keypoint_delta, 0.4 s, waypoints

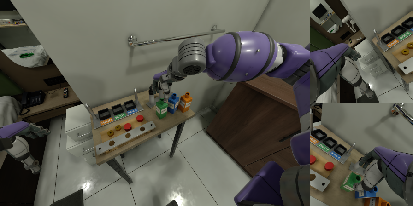R 25 299 351, 0 100 0, -52 0 85, 56, tips 15 11 124, 24 82 126, 6 82 125, -10 41 66. L -332 306 119, 0 100 0, 48 0 -88, 96, tips 15 12 123, 21 -106 124, 4 -106 125, -13 -107 122. Base. Head -29 45. Camera 450, 0 70 71, 100 0 0

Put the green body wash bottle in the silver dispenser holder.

R509509509502500495497500503t500500500i500500500m500501500r499500500 L499503498501500501499500500 B500500500
